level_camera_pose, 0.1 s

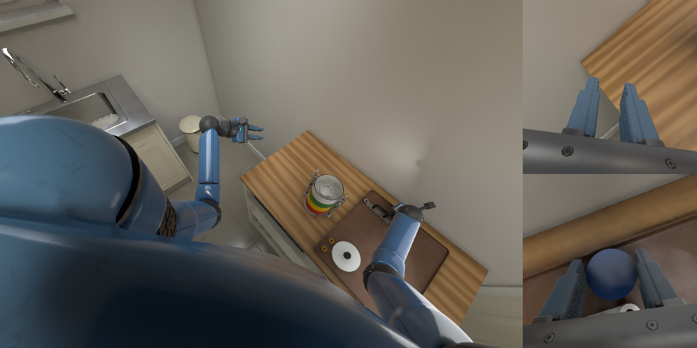R 657 847 279, 51 81 28, 49 0 -87, 54. L -8 615 564, 82 50 29, -3 53 -85, 26. Base. Camera 1755, 0 86 51, 100 0 0
R664712320551581528549500413054 L498654391582550529497553415026 B500500500

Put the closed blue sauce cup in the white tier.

R664709320551581528549500413052
